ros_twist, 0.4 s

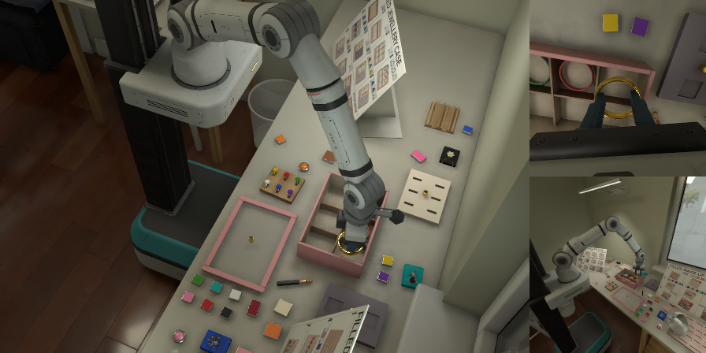R 599 -275 87, -1 0 -100, 26 -97 0, 36. Base. Camera 677 -993 1279, -24 55 -80, 92 39 0

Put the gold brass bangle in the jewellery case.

twist: {linear: {x: 0.005, y: -0.004, z: -0.084}, angular: {x: 0.00, y: 0.00, z: 0.00}}
gripper: {position: 0.039}
cmd_vel: {linear: {x: 0.000, y: 0.000}, angular: {z: 0.000}}
